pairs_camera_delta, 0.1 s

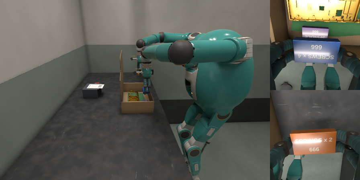R 42 -151 1206, -1 91 42, -4 -42 90, 69, tips 0 -45 146, 12 41 146, -12 41 146. L 71 -4 908, 1 91 42, -4 -42 91, 69, tips 0 45 145, 12 -41 147, -12 -41 146. Base. Camera 495, 1 -91 -42

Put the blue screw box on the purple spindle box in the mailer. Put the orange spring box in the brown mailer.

R: position x=+0 y=+0 z=+0 grip=-15 thumb thumb_x=+0 thumb_y=+12 thumb_z=-1 index index_x=+0 index_y=-10 index_z=-1 middle middle_x=+0 middle_y=-9 middle_z=-1 | L: position x=+0 y=+27 z=+12 rotation rx=+0.0 ry=-0.1 rz=+0.0 grip=-14 thumb thumb_x=+0 thumb_y=-11 thumb_z=-1 index index_x=+0 index_y=+9 index_z=-1 middle middle_x=+0 middle_y=+10 middle_z=-1 | base forward=+0 left=+0 turn_left=+0.0
